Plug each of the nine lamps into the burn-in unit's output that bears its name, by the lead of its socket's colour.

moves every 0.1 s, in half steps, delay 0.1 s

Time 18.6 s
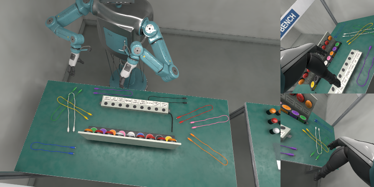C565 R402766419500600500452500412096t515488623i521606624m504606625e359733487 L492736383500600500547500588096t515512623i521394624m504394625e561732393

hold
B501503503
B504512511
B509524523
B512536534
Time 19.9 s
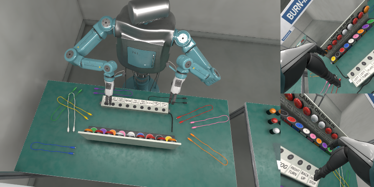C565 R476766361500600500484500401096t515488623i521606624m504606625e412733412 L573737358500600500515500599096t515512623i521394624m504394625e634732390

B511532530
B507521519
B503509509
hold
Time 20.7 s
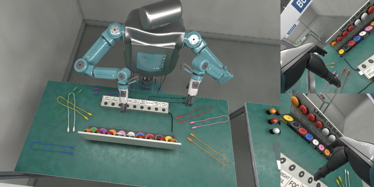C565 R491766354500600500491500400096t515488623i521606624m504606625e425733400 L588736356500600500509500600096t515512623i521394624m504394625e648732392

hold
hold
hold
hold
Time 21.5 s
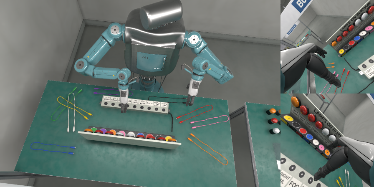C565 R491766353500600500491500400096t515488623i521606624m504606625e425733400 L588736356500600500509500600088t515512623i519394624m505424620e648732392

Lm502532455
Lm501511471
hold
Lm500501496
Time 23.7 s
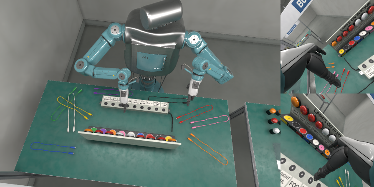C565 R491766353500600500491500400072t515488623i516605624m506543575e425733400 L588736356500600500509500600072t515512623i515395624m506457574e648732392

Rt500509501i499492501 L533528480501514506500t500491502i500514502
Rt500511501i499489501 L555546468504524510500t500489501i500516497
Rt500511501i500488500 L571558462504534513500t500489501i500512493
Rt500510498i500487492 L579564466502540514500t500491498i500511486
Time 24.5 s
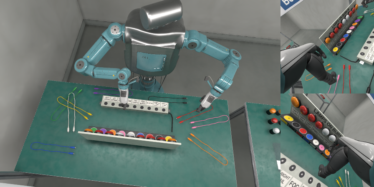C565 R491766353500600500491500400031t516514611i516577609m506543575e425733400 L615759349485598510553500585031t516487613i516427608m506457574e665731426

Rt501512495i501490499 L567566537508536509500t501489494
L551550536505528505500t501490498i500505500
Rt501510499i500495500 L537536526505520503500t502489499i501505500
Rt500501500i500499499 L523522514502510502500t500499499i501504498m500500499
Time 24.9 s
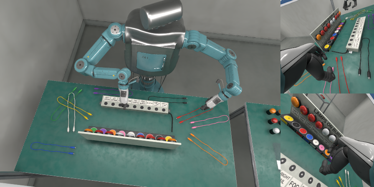C565 R491766354500600500491500400015t517525606i517567608m506543574e425733400 L626770356482597517570500572015t517475607i517434608m506457574e663737432

Rt500502498i501493497m500500498 L509510507502504500500t499504500i500501500m500499500
Rt500497500i500498500m500501500 L500502502t499500500i500501500
Rt501502500 Lt501497500i500500501m500500501
Rt500503500i500498500m500500501 L500500500500500500500t501496500
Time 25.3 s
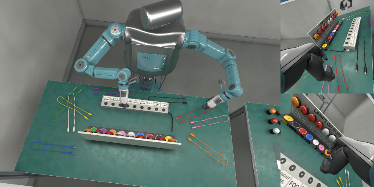C565 R491766353500600500491500400013t517526606i518564607m506544574e425733400 L627771357482597519571500571013t517474607i518435608m506456574e663738432

Rt501513496i502488495m500500498 L500500500t501497499i500502499
Rt500502500i500500501m500499500 Lt501500500i499500500
R498502500502500500500m500500501 Lt500498499i500503499
R494506503506498499500i499507503e497508507 Lt500492497i501508496m500500497
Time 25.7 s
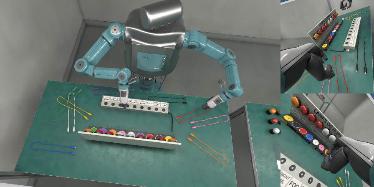C565 R491766354500600500491500400005t517532605i518562607m506543574e425733400 L627771357482597518571500571011t518472606i518436608m506457574e663738432

R487510504510494498500t500498501e494516515 Lt500499500i500499500m500500499
R481516505514490498500e492522522 Lt500500501m500500501
R473520509520488497500e489526528 Lt500503502m500500502
R468522514522486496500e488530537
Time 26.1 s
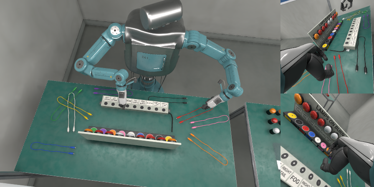C565 R488769355501599511497511401009t517530606i518564608m506544574e423737404 L627771357482597518571500571008t518470606i518436607m506457574e663738432

R460524515523484492500e485532545
R452526518523480490500e482532552
R445526520522478486500e480532558 L500500500
R437524523519476483500e479528565
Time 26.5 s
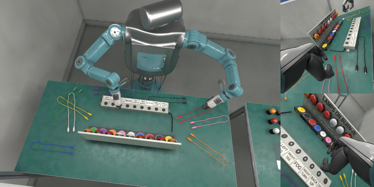C565 R478774359506596527512526404009t517530606i518564608m506544574e419744415 L627771357482597518571500571009t518470606i518435607m506457574e663738432

R429520526515476481500e479524568
R423516527509476480500e480518570
R418512528505476481500e480512572
R416506529499478480500e480504570
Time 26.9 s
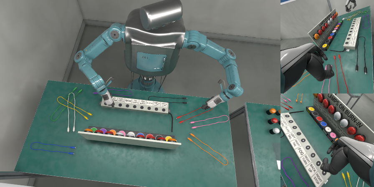C565 R463778366514592536532531410009t517530606i518564608m506544574e415748430 L627771357482597518571500571009t518470606i518435607m506457574e663738432

R413500527493480481500e479498568
R415494525487482484500e481492564
R419490524482482489500e484488560
R424484521480484491500
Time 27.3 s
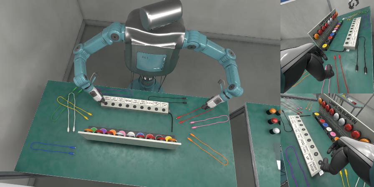C565 R446777371520593531548518414009t517530606i518564608m506544574e411746444 L627771357482597518571500571009t518470606i518435607m506457574e663738432

R430482518481486493500
R440480516481490497500e488482537
R449482513484492499500e489482532
R461484509486492500500e492484524
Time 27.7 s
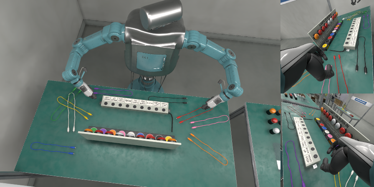C565 R433773374522596519555504416009t517530606i518564608m506544574e408743452 L627771357482597518571500571009t518470606i518435607m506457574e663738432

R473488507490494500500e494488515
R484492503494496501500
R494496501
hold
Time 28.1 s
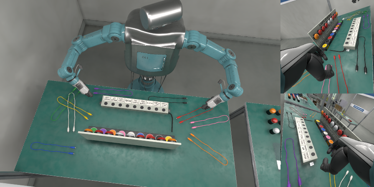C565 R429771374521597515557500418009t517530606i518564608m506544574e408741454 L627771357482597518571500571009t518470606i518435607m506457574e663738432

R500500500
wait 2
L503516491502496502500
L508532485505490505500
L510548476510476512500
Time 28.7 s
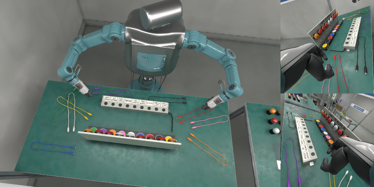C565 R429771374521597515557500418009t517530606i518564608m506544574e408741454 L628773356481596519569500572009t518470606i518435607m506457574e663739431

L511556472516462520500
L513560471516454524500
L513560471514448524500
L513560471510444523500
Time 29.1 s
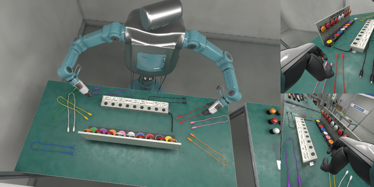C565 R429771374521597515557500418009t517530606i518564608m506544574e408741454 L630786349458589520543500590009t518470606i518435607m506457574e659746431

L511562472506444521500
L510564474503444518500
L508566474502444514500
L506564477499448508500
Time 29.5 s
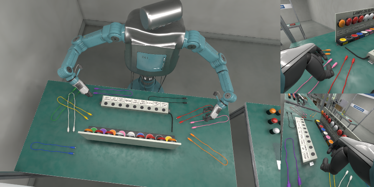C565 R429771374521597515557500418009t517530606i518564608m506544574e408741454 L631797344443582505509499600009t517470606i518435607m506457574e653755436

L501560482499456504500
L498546488498470502500
L497532494500484500500
L498520498500492498500
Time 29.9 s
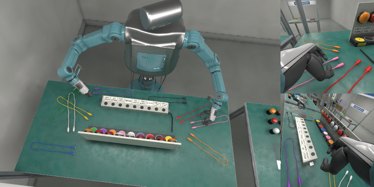C565 R429771374521597515557500418009t517530606i518564608m506544574e408741454 L631808339440579489481500598009t517470606i518435607m506457574e647761439

L498512498
L498504500500498500500
hold
L500500500
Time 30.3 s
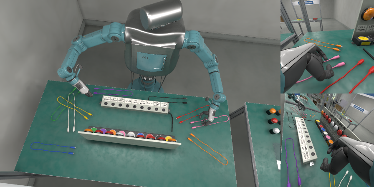C565 R429771374521597515557500418009t517530606i518564608m506544574e408741454 L631810339441580487479500598009t517470606i518435607m506457574e647761440

hold
hold
L487518498
L475534498
L471538497
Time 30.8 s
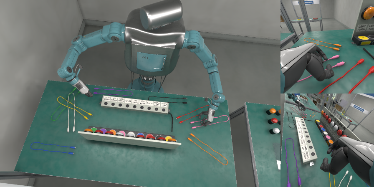C565 R429771374521597515557500418009t517530606i518564608m506544574e408741454 L628814339441580487479500598009t517470606i518435607m506457574e645763439

L475532494
L481526495
L485522496
L491518497
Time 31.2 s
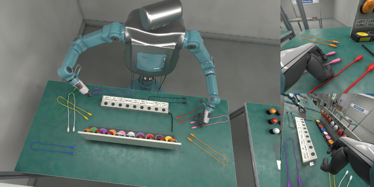C565 R429771374521597515557500418009t517530606i518564608m506544574e408741454 L624820338441580487479500598009t517470606i518435607m506457574e641766438

L496516499
hold
hold
L496512503
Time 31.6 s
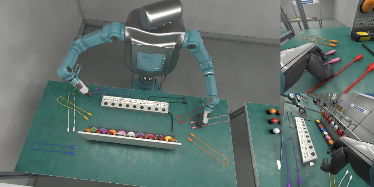C565 R429771375521597515557500418009t517530606i518564608m506544574e408741454 L624820338441580487478500598009t518471606i518436607m506457574e641766437

Li499500502
Lt498500501
Lt499495500i500504501
hold
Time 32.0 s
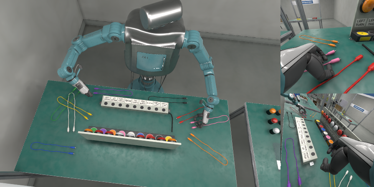C565 R429771375521597515557500418009t517530606i518564608m506544574e408741454 L624820337441580486478501598008t518470606i518437607m506457574e641766437

Lt499495500i500505500
L497514505
Li500504501
Lt499499501i500504501
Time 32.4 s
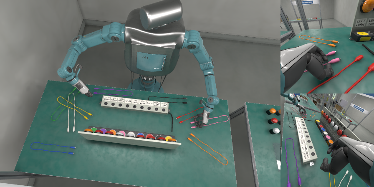C565 R429771375521597515557500418009t517530606i518564608m506544574e408741454 L624820337441580486478501598002t518466606i518441607m506457574e641766437

Lt499498501i500504501
Lt499497500i500504500
Lt499497500i500504500
Lt499497500i500504500
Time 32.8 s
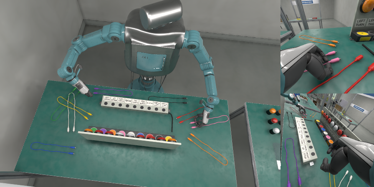C565 R429771375521597515557500418009t517530606i518564608m506544574e408741454 L624820337441580486478501598000t519464606i519445607m506457574e641766437

L499512504i500504501
L499512504502500500500t499497498i500503498m500500499
Lt501487492i503512492m500500497
Lt502478485i505520485
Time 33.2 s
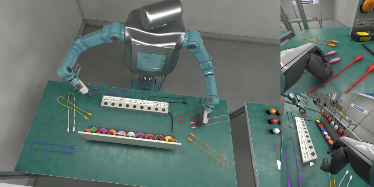C565 R429771375521597515557500418009t517530606i518564608m506544574e408741454 L624820337441580486478501598000t519463606i519447607m506457573e641766437

Lt503476484i505521484m500500497
Lm500500497
Li504518487m500500497
Lt502479486m500500497
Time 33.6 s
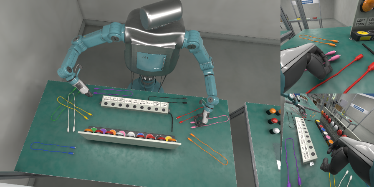C565 R429771375521597515557500418009t517530606i518564608m506544574e408741454 L624821338441580486478501598000t519459604i520450605m506457569e641767437

Lt502479485i504519486m500500497
Lm500500497
L498498502502502500500m500500497
L496478503502508498500m500500497
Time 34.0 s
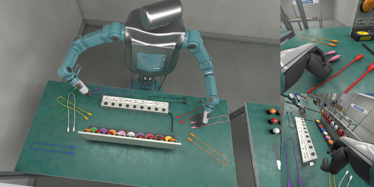C565 R429771374521597515557500418009t517530606i518564608m506544574e408741454 L623821338441580487479500598000t519459605i520450606m507457566e641766437

L488448502501520494500t503478484i505520485
L478422504502534487500t502481487i504518488m500499498
L460414503501546482500t501484490i503515490m500499498
L440422502499554480500
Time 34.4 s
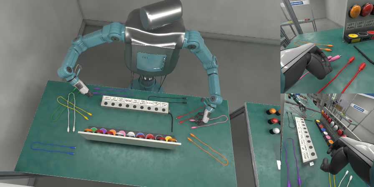C565 R429771374521597515557500418009t517530606i518564608m506544574e408741454 L619807339447585500500500600000t519459605i520451606m507456563e648760434

L424438495497556480500t502480487i504517487m500499499
L412458487497556480500t503478485i505519485
L407476477492556479500t503476483i505521483
L404488470490556479500t503478484i505520484
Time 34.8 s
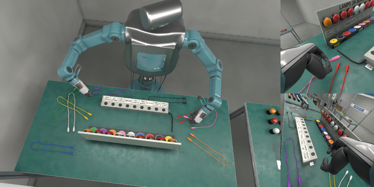C565 R429771374521597515557500418009t517530606i518564608m506544574e408741454 L602798337465592515540500592000t519459606i520450607m507455562e648757420

L402494472488554480500t502480486i504518486
L401496476484554480500t502483489i504515489m500500499
L400498485483554481500t501487492i503512492
L399500491481554483500t501489493i503511493
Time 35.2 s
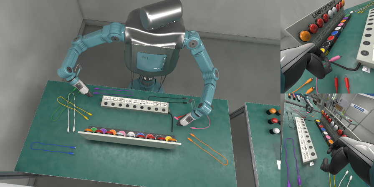C565 R429771374521597515557500418009t517530606i518564608m506544574e408741454 L582797332486598516572500569000t519459606i519450607m507455561e637758404

L398500495479554485500m500500501
L396500499477554486500t501488493
L395498502474552488500i502511493
L393498504472550491500
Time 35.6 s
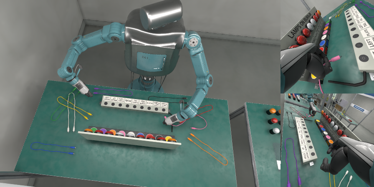C565 R429771374521597515557500418009t517530606i518564608m506544574e408741454 L561797331500600502593499536000t519459606i519450607m507455562e625759394

L392498506472548493500t501487492i503512492
L390500509471548495500t501488493i502511493
L388500511469548497500
L386500511468546501500t501485491i503513491
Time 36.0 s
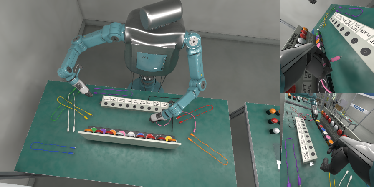C565 R429771374521597515557500418009t517530606i518564608m506544574e408741454 L538797332502598480600499502000t519459606i520450607m507455562e612759388

L385498514468542503500t502483489i504515489
L383500514468540505500t502481487i504517487
L381498516467538508500
L379500517467534510500t501485490i503513490m500500499
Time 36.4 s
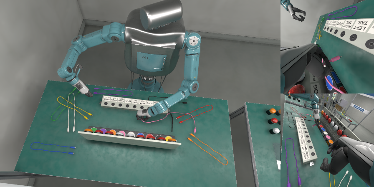C565 R429771374521597515557500418009t517530606i518564608m506544574e408741454 L513797334490591459596499472000t518459606i519450607m507455562e598759385

L375500519467532512500t501486491i503513491
L374500522468528514500t502483489i504515489m500500501
L374500525470524515500t502481487i504517487m500500501e427488502
L373500530472522517500t503479485i505519485e432470491
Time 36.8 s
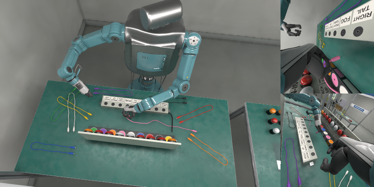C565 R429771374521597515557500418009t517530606i518564608m506544574e408741454 L486796338472578444588498453000t518459606i519450607m507455562e582758386

L376498535472518517500t503477482i505521482e433460485
L380500545472514517500t504476481e430460492
L399492564474510517500e446476503
L432478589476508516500e480506514
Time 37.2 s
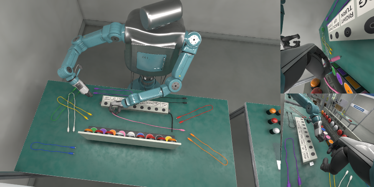C565 R429771374521597515557500418009t517530606i518564608m506544574e408741454 L461795347457561433583497444000t518459606i520450607m507455562e568751385

L478470599480506516500t503478483i505520483e521532517
L523474587484504513500t502481486i504517486m500500499e556546517
L538490558488502510500t502484490i503514490m500499498e558542519
L527514530t502485490m500500499
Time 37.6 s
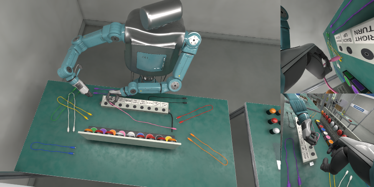C565 R429771374521597515557500418009t517530606i518564608m506544574e408741454 L461790364450548428581498442000t518459606i519450607m507455561e576759388

L510524512496500503500
L503520504t501488493i502511493
L502510500m500500501
hold
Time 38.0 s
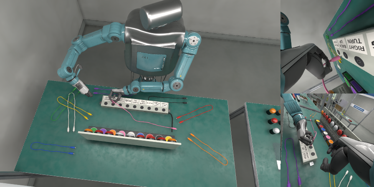C565 R429771374521597515557500418009t517530606i518564608m506544574e408741454 L463793366449547427582498442000t518459606i520450607m507455561e577762391

hold
hold
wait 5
L500508498501500508500
L499516494502500514500
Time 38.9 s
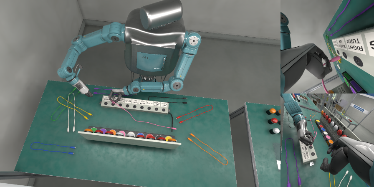C565 R429771374521597515557500418009t517530606i518564608m506544574e408741454 L463793365449546427581499442000t518459607i520450607m507455562e577762392

L499518494502500512500
L500512498
L498510500
L500510500
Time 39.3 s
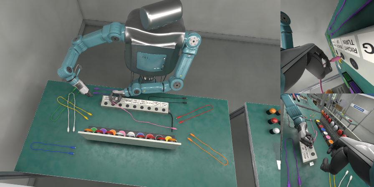C565 R429771374521597515557500418009t517530606i518564608m506544574e408741454 L463796365446544428581505442000t518459607i520450607m507455562e578764394

L502512500
L504516499t502485490i503513490m500500501
L504518499t502483488i503515488
L504520499t503481486i504517486
